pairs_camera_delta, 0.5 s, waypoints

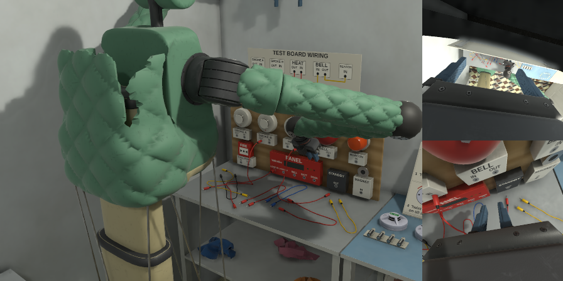R 439 73 1878, 47 61 64, 68 22 -70, 24. L 339 -604 1924, 5 94 34, 76 19 -63, 110. Camera 921, -6 -94 -34

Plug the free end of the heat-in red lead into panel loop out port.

R: position x=+39 y=+125 z=+9 rotation rx=+0.0 ry=+2.3 rz=+0.4 | L: position x=-1 y=+0 z=+1 rotation rx=+0.0 ry=+0.1 rz=-0.1
